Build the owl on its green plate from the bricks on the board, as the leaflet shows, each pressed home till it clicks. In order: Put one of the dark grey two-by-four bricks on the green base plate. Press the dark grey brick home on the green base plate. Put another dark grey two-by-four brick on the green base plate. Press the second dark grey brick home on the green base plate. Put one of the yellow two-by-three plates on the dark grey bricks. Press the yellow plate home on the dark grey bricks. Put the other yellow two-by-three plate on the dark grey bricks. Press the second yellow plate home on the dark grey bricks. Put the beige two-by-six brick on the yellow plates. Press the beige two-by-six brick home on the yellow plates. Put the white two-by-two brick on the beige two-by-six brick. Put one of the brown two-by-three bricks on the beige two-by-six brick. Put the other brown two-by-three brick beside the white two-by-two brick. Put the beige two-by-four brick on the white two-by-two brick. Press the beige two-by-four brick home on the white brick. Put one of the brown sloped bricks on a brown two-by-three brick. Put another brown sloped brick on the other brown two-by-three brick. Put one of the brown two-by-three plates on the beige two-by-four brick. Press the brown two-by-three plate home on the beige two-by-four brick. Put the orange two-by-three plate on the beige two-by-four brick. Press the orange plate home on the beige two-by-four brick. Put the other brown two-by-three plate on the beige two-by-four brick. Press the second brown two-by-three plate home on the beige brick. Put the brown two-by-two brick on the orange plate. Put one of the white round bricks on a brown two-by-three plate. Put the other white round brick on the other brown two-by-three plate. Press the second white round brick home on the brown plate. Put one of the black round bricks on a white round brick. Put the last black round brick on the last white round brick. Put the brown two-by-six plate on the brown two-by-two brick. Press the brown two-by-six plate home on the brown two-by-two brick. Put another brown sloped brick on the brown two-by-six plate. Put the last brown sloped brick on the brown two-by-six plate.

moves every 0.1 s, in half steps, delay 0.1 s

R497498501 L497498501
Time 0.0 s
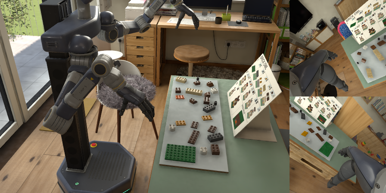C531 R495656470500600500599500487096t515488623i521606624m504606625r487607622l472604602e418662469 L565629660500600500401500513096t515512623i521394624m504394625r487393622l472396602e497634695

Lm500502500
Li498500500m500519499r500511501l500502501
Li496500500m500544485r500542494l502524507
Li495500500m502554462r502563467l506554496
Lm502540457r503550448l507560468
Li498500500m502516470l505537455
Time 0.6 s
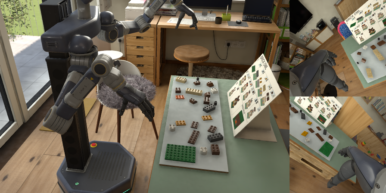C531 R494656470500600500599500487096t515488623i521606624m504606625r487607622l472604602e418662469 L565629660500600500401500513080t515512623i517394624m504440608r488439612l474425609e497634695

Ll501510466
Lm500501494l500500486
Lt500499500i500501500m500500496r500499495l500499494
R499508511 L500492500t500491501i500509501m500500497e499486502
R498524529 L501480498t500486501i500512501e494470506
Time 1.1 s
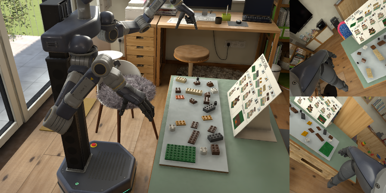C531 R494656470500600500599500487096t515488623i521606624m504606625r487607622l472604602e418662469 L565629660500600500401500513071t515512623i515395624m506456576r490461569l479462562e497634695

R497542551 L512498491500504500500t500485501i500515501e498482503
R494560572 L525536480500510500500t500487500i500514500
R495570582 L539572471500514500500t500487500i500513500
R497570583 L548594467498518499500t500487500i500512500
R497558571500498500500e493550549 L549604466498524499500t500488499i500511499m500500498r500500499l500500499
